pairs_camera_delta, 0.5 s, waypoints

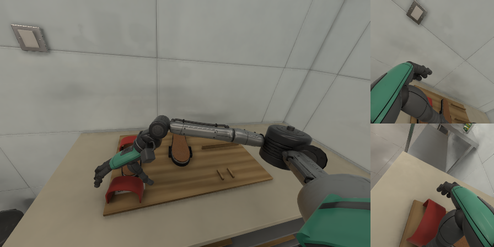R -186 190 423, -8 93 37, -99 -4 -12, 96, tips 15 -31 111, 21 123 113, 4 124 114, -13 124 110, -28 113 96. L -390 -80 235, 82 3 57, 50 44 -75, 96, tips 15 12 123, 21 -106 124, 4 -106 125, -13 -107 122, -28 -104 102. Head -31 21. Camera 1276, 9 -87 -49

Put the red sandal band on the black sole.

R: position x=-8 y=+24 z=+12 rotation rx=-0.1 ry=+0.3 rz=+0.1 thumb thumb_x=+0 thumb_y=+3 thumb_z=+1 index index_x=+0 index_y=-8 index_z=+6 middle middle_x=+0 middle_y=-8 middle_z=+6 ring ring_x=+0 ring_y=-9 ring_z=+6 little little_x=+0 little_y=+0 little_z=+1 | L: position x=+0 y=+0 z=+0
